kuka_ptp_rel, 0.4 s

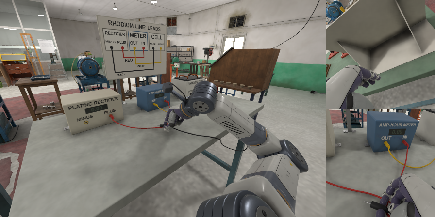R joints 125 112 -84 137 77 -94 83, 356 -452 23, 38 29 -88, 58 -81 -1, 0, tips 18 37 105, 18 59 106, 7 44 69, -10 40 61, -21 40 55. L joints 6 101 44 114 103 -97 31, 377 393 147, 0 0 -100, -100 0 0, 96, tips 15 12 123, 21 -106 124, 4 -106 125, -13 -107 122, -28 -104 102. Torso joints 358. Head -55 23. Camera 102 -76 305, 52 -75 -39, -82 -57 0

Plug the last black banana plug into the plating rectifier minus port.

R: PTP_REL {A1 -2.11, A2 -24.18, A3 0.89, A4 -4.07, A5 1.43, A6 -12.69, A7 34.13}
R: GRIP(0.2)
R: SET_thumb({thumb_x 0.2, thumb_y 1.3, thumb_z 0.3})
R: SET_index({index_x 0.3, index_y -1.2, index_z -0.1})
R: SET_middle({middle_x 0.1, middle_y 0.1, middle_z -4.7})
R: SET_ring({ring_x -0.4, ring_y 0.9, ring_z -2.6})
R: SET_little({little_x -0.5, little_y 0.8, little_z -2.6})
L: PTP_REL {A1 0.07, A2 -0.06, A3 0.04, A4 0.08, A5 0.00, A6 -0.08, A7 0.05}
